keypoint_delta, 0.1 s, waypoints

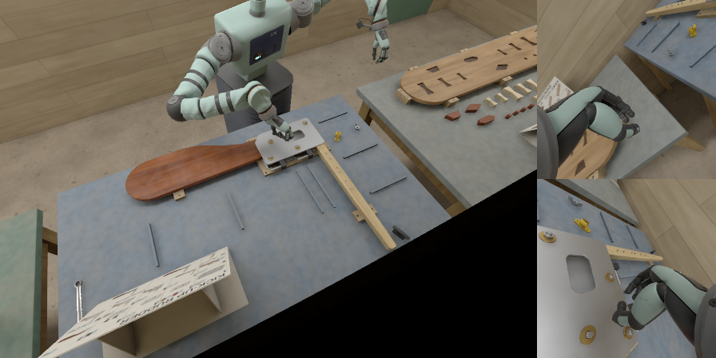R 33 748 636, 0 100 0, 85 0 -53, 8, tips 15 24 91, 14 55 92, 5 36 62. L 469 694 1044, 0 100 -1, -46 1 89, 12, tips 13 -27 104, 18 -52 105, 3 -52 105. Base. Camera 845, -2 85 52, 100 3 0

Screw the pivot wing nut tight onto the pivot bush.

R500500498496500504503500499t500500500i500500500m500500500 L500501499497500503501500495t500500500i500500500m500500500 B523385502
